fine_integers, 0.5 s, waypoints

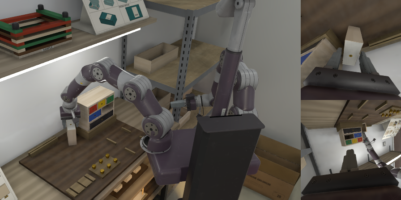R 421 1 211, 26 93 -26, -96 28 1, 0. L 431 541 114, 26 3 -97, -9 100 0, 54. Base. Camera -866 490 1042, 83 -23 -51, -22 -97 8
42134,89,21084,-11533,15493,9034,0,43145,54117,11426,-1318,28741,218,5361,0,0,0

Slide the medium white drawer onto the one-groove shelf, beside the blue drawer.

42127,112,21083,-11557,15467,9044,40,43379,54104,10625,-1327,28721,239,1361,-35,-37,-4
